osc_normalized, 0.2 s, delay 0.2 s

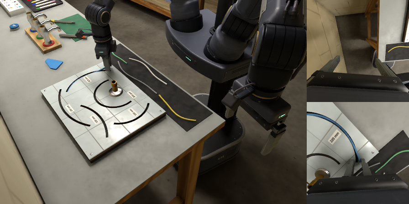R 516 -26 41, 0 0 -100, -49 -87 0, 22. L 373 581 204, 0 0 -100, 0 -100 0, 110. Camera 712 802 666, -30 -63 -72, -89 46 -4

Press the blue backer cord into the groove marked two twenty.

[0.000, 0.000, 0.000, 0.000, 0.000, 0.000, 1.00, 0.000, 0.000, 0.000, 0.000, 0.000, 0.000, -1.00]
